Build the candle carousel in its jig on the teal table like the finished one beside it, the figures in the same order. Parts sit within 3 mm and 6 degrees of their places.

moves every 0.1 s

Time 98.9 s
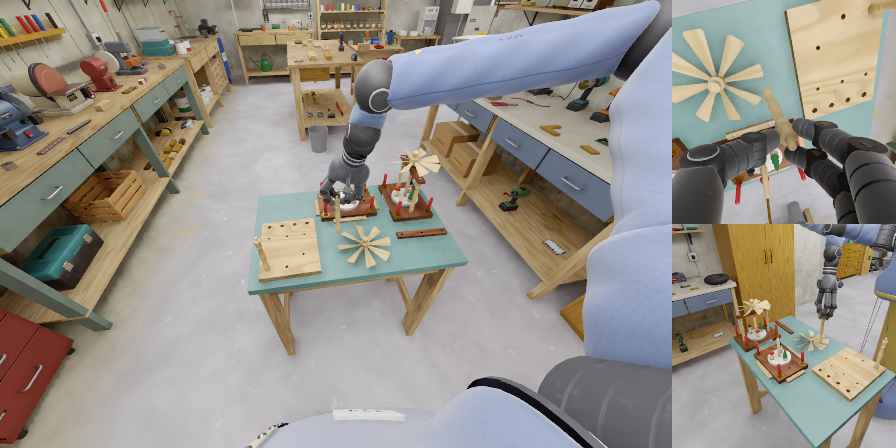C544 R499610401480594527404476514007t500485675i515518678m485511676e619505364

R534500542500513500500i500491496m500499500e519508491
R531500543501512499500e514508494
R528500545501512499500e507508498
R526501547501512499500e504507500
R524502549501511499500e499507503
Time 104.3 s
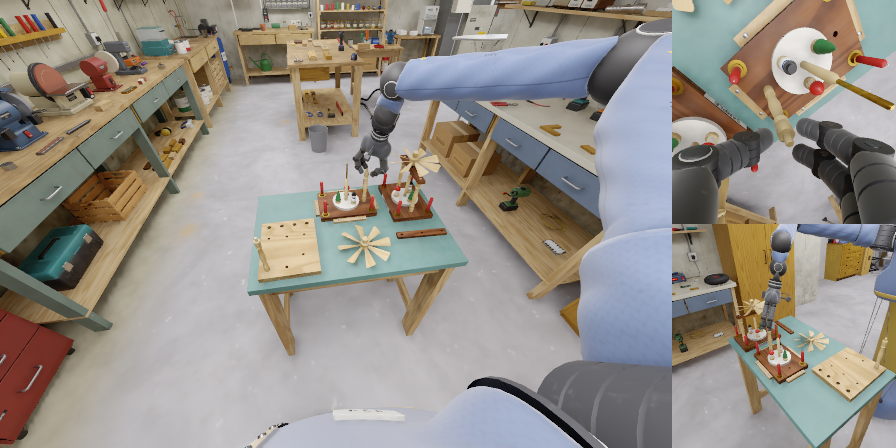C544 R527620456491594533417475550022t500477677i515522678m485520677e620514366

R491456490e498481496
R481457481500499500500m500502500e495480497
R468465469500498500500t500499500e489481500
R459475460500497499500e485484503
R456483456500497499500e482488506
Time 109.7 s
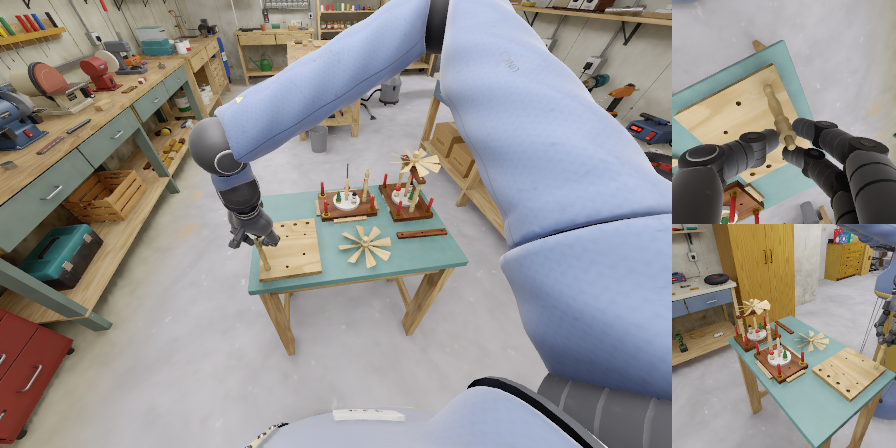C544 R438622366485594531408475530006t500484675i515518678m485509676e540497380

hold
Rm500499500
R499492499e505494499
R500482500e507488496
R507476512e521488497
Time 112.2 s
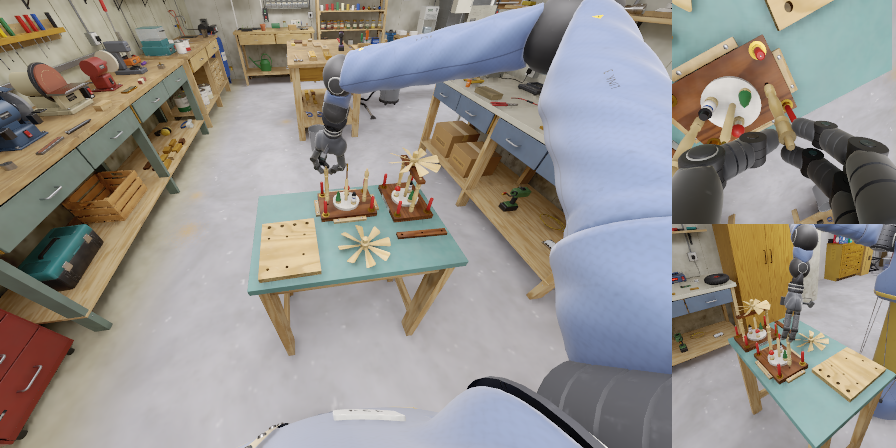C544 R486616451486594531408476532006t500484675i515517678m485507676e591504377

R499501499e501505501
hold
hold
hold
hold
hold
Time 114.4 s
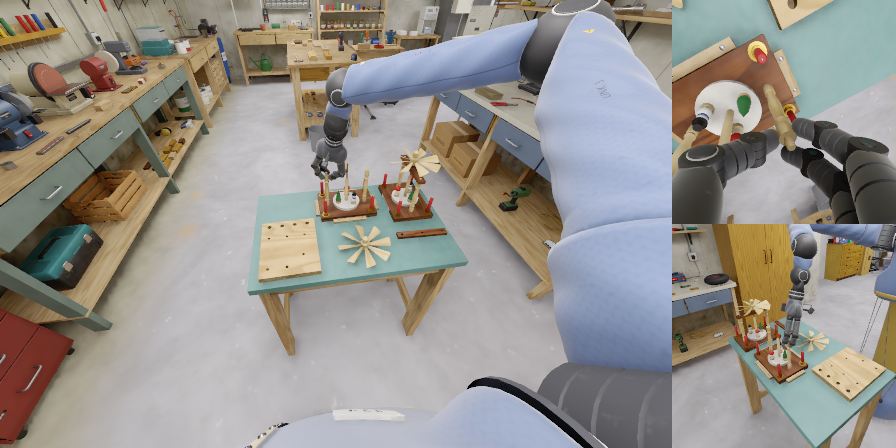C544 R487622450485593532409475532006t500484676i515517678m485507676e592509378

Rt500498500i500501500m500502500
Rt500497500i500503500m500503500
Rt500497499i500504499m500504500
Rt500498500i500503500
Ri500501500m500507501
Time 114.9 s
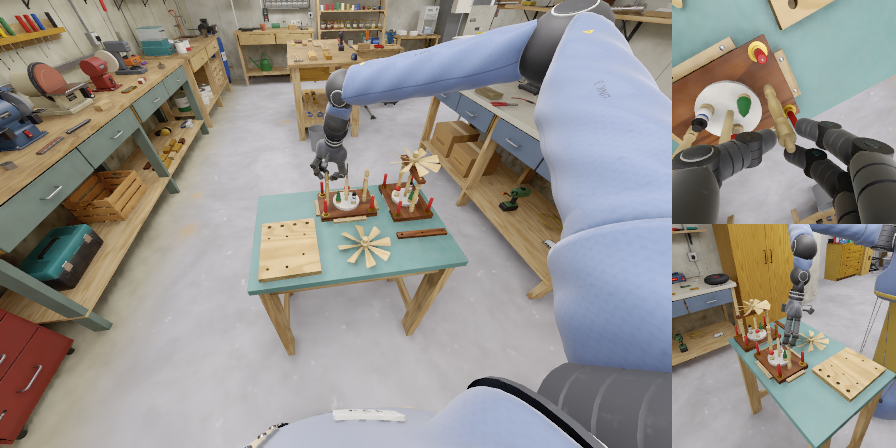C544 R486623450485594532409475532013t500480675i515521678m485511676e592509378

Rt500499501m500508502
R500490499t500493501i500505500m500513502
R499474499t500493501e499487497
R499464498499503499500m500508501e495481496
R498465498498508498500t500497500e488483498
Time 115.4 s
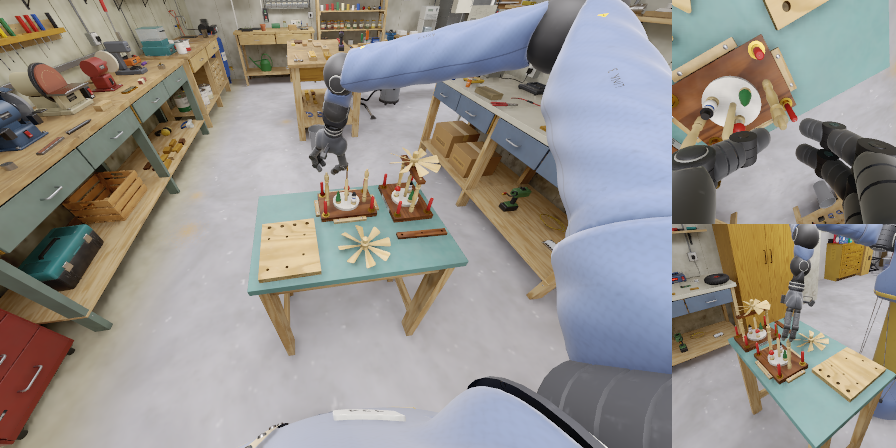C544 R487612450487594532410475535029t500474677i515526678m485525678e592504376

R498476499497510498500e487489500
R498486500498509499500
R499494500498505499500
R500498499499502499500
R499498499
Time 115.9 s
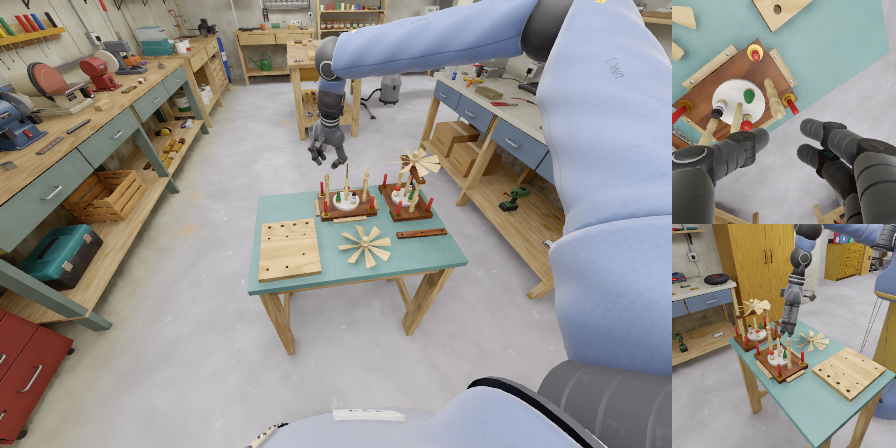C544 R487608450492595530414478545031t500473676i515526678m485526678e587500376

hold
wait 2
Rm500501500
Rt500491504i500509503m500510503
Rt500471507i500526505m500530506
Rt500452504i500548503m500545503
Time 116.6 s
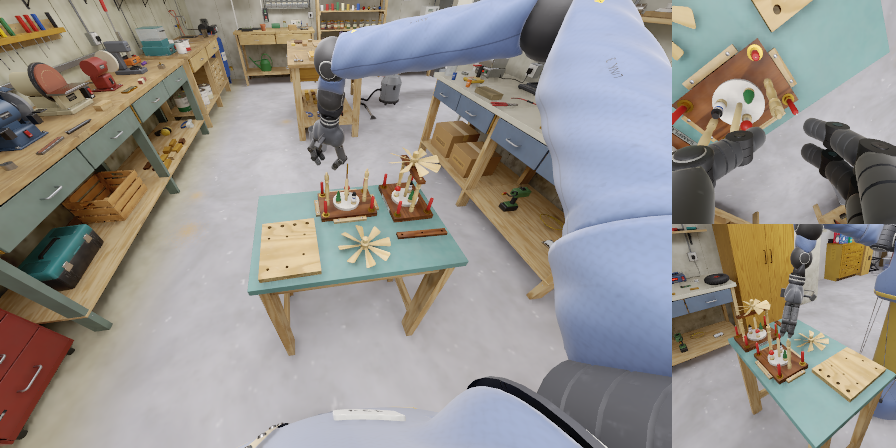C544 R486608450492595530414478545049t500463680i515535681m485535681e587500376

Rt500449498i500550499m500554497
Rt500462494i500537496m500539494
Rt500479495i500523495m500523495
Rt500490497
hold
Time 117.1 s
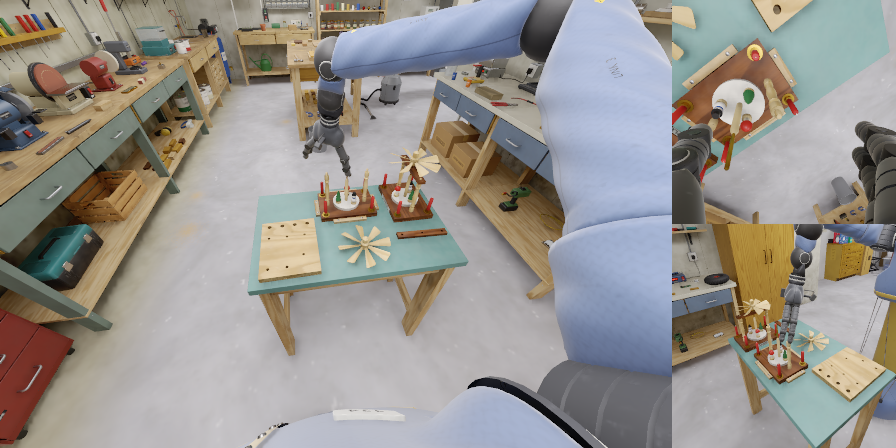C544 R486608450492595530414478545152t500409677i515588679m485590678e587500376

R501499497t500503499i500497499m500496499
R507500487500502500500t500512500i500488500m500488500
R515501475499504500500i500488500m500488500
R526504465498507500500t500510500i500489500m500489500e526501492
R535509459497510499500t500508500i500489500m500489500e531502490
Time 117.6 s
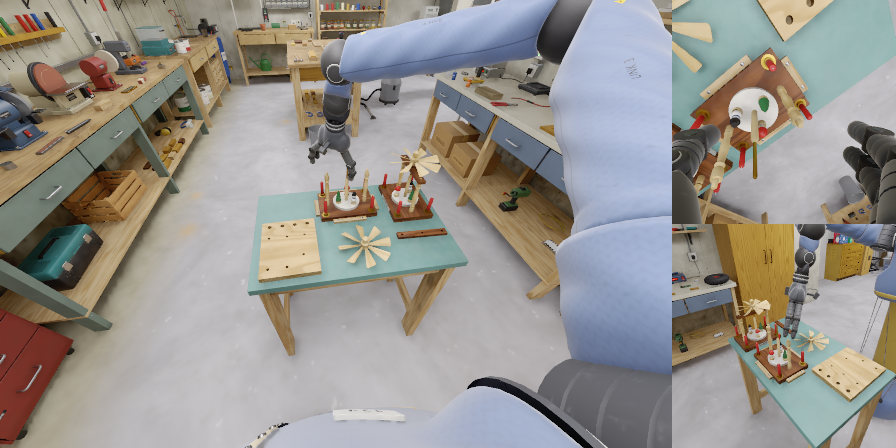C544 R491608443493595530416478549137t500419677i515578678m485579678e595500374

R539513459496512499500i500489500m500489500e531508491
R541516461495513499500t500506499i500489500m500489500e533510490
R542517465494514499500t500506499i500489500m500489500e532511490
R543517469494515499500t500507499i500489500m500489500e532512489
R545518472494515500500t500508500i500488500m500489500e530504486
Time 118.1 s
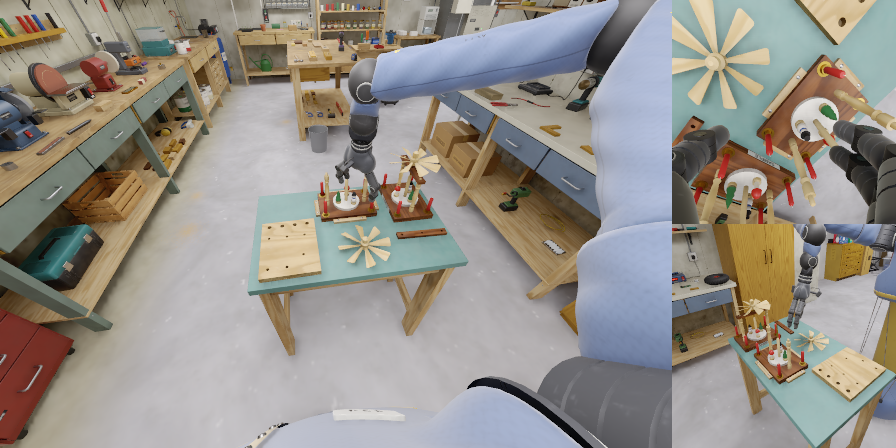C544 R516617422500597523431484571108t500430677i515561678m485561678e612504368

R546518475494515500500t500509500i500488500m500489500e530498483
R546517479494515500500t500509500i500488498m500488499e531506484
R548519481494516500500t500509500i500488493m500488494e536515483
R549521484494516501500t500509500i500488487m500488489e537519482
R549522487495515501500t500509500i500487484m500487483e537520480
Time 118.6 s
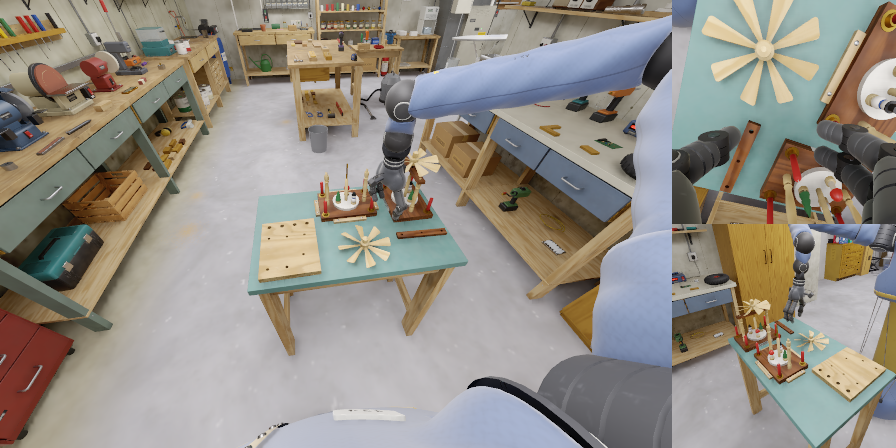C544 R542629412503599512455491589076t500443677i515541672m485542673e630508358

R549522490495515502500t500510498i500489488m500489487e535521479
R550524492495514502500t500512492i500497494m500491493e537530478
R550526496496513502500t500512487i500498498m500497498e536531477
R549529498497512501500t500512484i500498499m500498499e530528479
R542530501498511501500t500511489i500497500e521521484
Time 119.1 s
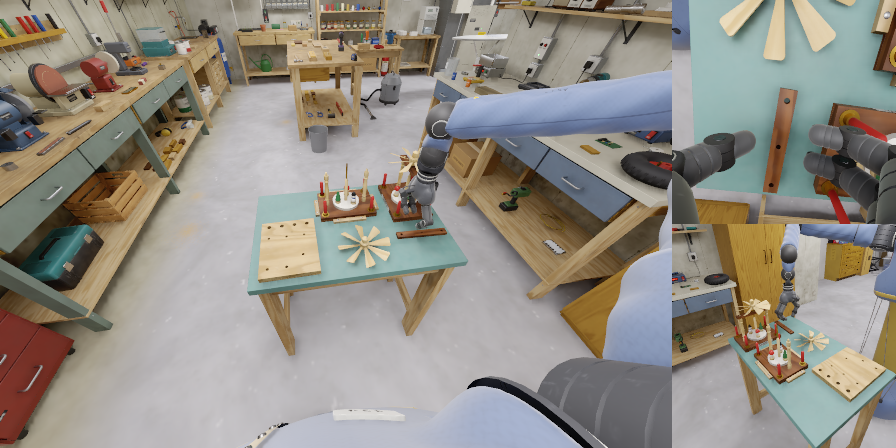C544 R568643409501600503479497598047t500461665i515532660m485530660e649521346

R533529502498508501500t500504500m500498499
R521524502499505501500t500495505m500499500
R510518501500503500500t500499499
R503509500t500502496
Rt500505495
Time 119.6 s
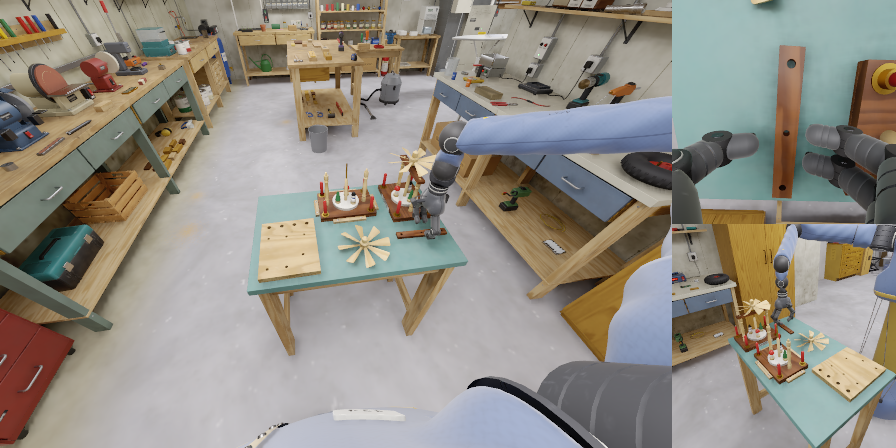C544 R579655410500600500488500599042t500465661i515530660m485529660e653527343

R500498499500500500500t500503498
Rt500502499
Rt500502500
hold
R499500501
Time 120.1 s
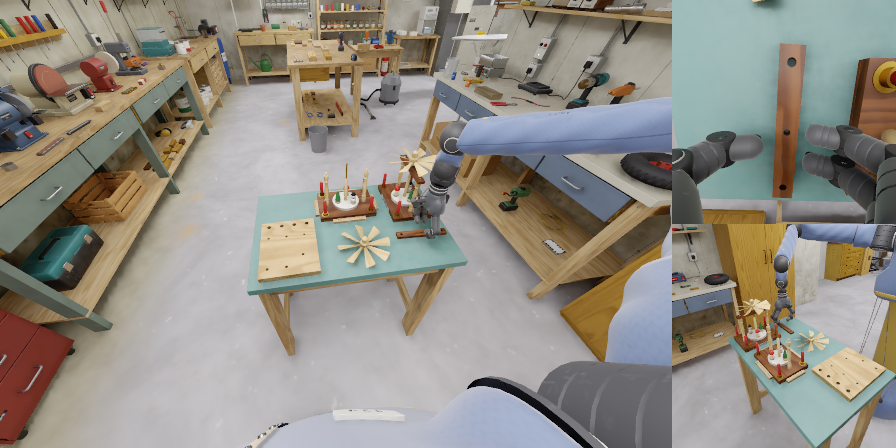C544 R579655410500600500488500599038t500469659i515530660m485529660e653527343

R500503502500501500500
R500511501
R500518500
R499518499
R499513498
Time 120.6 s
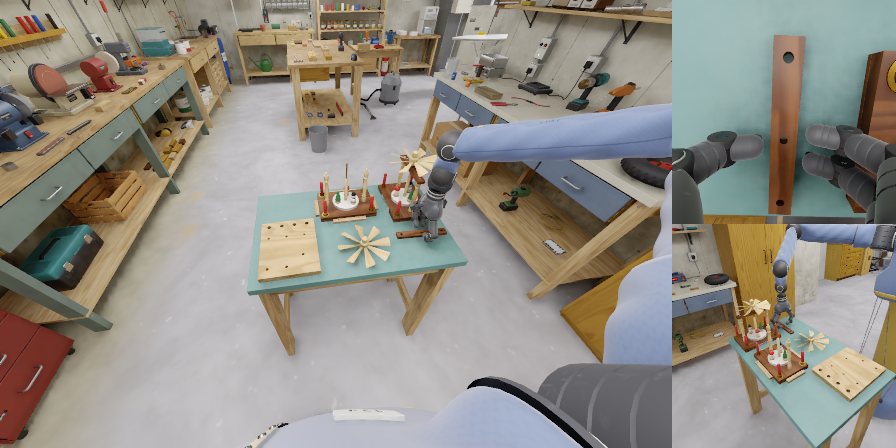C544 R579662411500600500489500599038t500469659i515530660m485529660e652531345

R499508498t500502499i500498499m500498499e499503502
R499505499t500500499i500499500m500500501
Rt500502499i500498499m500499499
Rt500503499i500497499m500497499
Rm500498499
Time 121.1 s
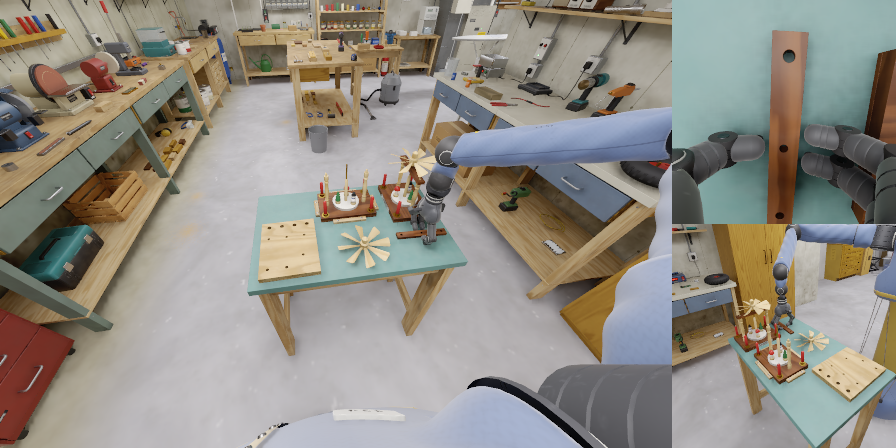C544 R579666411500600500489500599035t500471658i515528659m485528659e651532346

Rt500503499i500497499m500497499
Rt500501501i500498501m500498501
Rt500503501i500496501m500497501
Rm500497501
Rt500503501i500496501m500496501
